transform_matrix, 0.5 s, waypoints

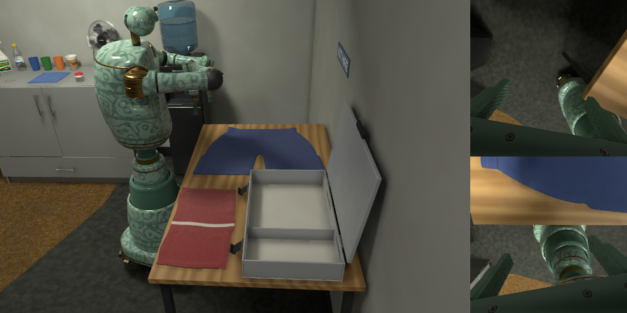R 281 46 215, 0 0 -100, 0 -100 0, 110. L 379 401 128, 0 0 -100, 0 -100 0, 110. Base. Camera 256 -1776 997, 10 85 -52, 99 -15 -5
right matrix: 1.000 0.000 0.000 0.281 0.000 -1.000 0.000 0.046 0.000 0.000 -1.000 0.215; gripper: 0.110
left matrix: 1.000 0.001 0.000 0.379 0.001 -1.000 0.000 0.401 0.000 0.000 -1.000 0.128; gripper: 0.110
base: 0.000 0.000 0.000

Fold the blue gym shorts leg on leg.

right matrix: 1.000 -0.001 0.000 0.282 -0.001 -1.000 0.003 0.047 0.000 -0.003 -1.000 0.215
left matrix: 1.000 0.001 0.000 0.378 0.001 -1.000 0.003 0.402 0.000 -0.003 -1.000 0.128
base: 0.062 -0.003 0.003
